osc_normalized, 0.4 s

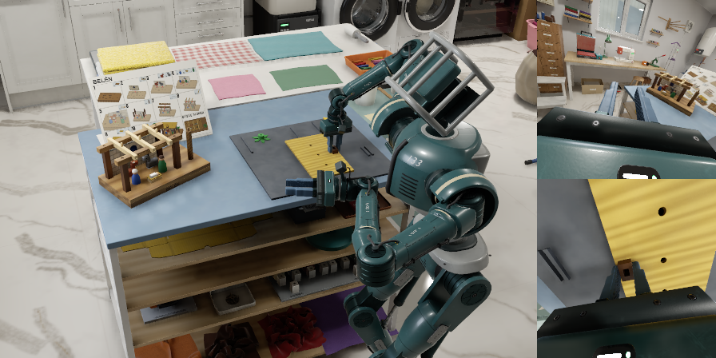R 154 -531 35, 0 -3 -100, 99 16 0, 22. L 455 13 264, 97 -26 0, -26 -97 -1, 30. Base. Camera 800 1385 1225, -17 -82 -55, -98 20 0

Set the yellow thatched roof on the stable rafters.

[0.016, -0.008, 0.094, -0.003, -0.004, -0.014, 0.99, 0.000, 0.000, 0.000, 0.000, 0.000, 0.000, 0.45, 0.000, 0.000, 0.000]
